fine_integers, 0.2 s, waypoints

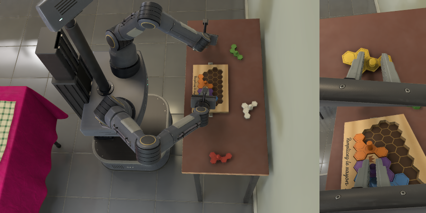R 478 -39 797, 6 83 -56, 100 -8 0, 11. L 495 291 789, 17 68 -72, 97 -25 0, 30. Base. Camera 519 -868 2386, -14 42 -89, 99 7 -13
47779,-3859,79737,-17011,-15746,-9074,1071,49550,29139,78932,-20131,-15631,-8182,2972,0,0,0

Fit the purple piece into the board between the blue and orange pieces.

47796,-3886,79686,-17009,-15732,-9070,2071,49558,29145,78883,-20140,-15631,-8181,0,-2,-4,-3
